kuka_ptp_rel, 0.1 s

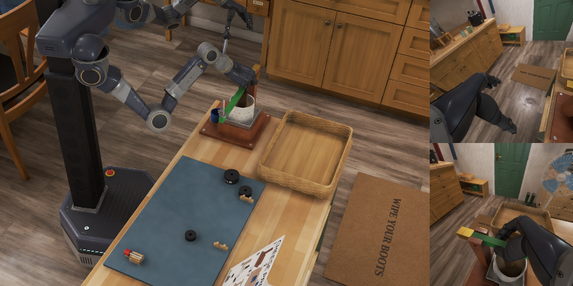R joints -12 48 -23 85 5 -83 63, 596 69 231, 16 51 -84, 96 -27 1, 12, tips 16 32 125, 24 59 126, 7 60 126, -10 43 56, -22 42 51. L joints 59 63 -44 103 44 -100 52, 524 349 292, 18 -27 -95, -82 -57 1, 96, tips 15 12 123, 21 -106 124, 4 -106 125, -13 -107 122, -28 -104 102. Torso joints 570. Base. Camera 695 -1633 1450, -9 73 -68, 99 15 3

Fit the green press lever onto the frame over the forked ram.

R: PTP_REL {A1 -0.02, A2 0.14, A3 0.04, A4 -0.31, A5 0.04, A6 0.16, A7 -0.04}
R: GRIP(16.4)
R: SET_thumb({thumb_x -0.1, thumb_y -2.6, thumb_z 0.2})
R: SET_index({index_x 0.2, index_y 2.6, index_z 0.2})
R: SET_middle({middle_x 0.1, middle_y 2.4, middle_z 0.2})
